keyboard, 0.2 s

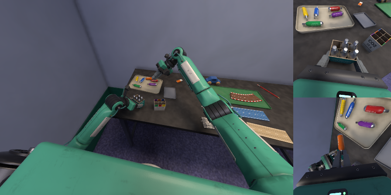R 54 417 560, -66 75 -5, 72 64 27, 8. L -68 539 436, 49 68 55, 75 0 -66, 73. Camera 574, 0 74 67, 100 0 0

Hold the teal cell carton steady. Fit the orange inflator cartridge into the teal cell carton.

R> a9 r6 s7 k7 e4 l1 x8 L> x5
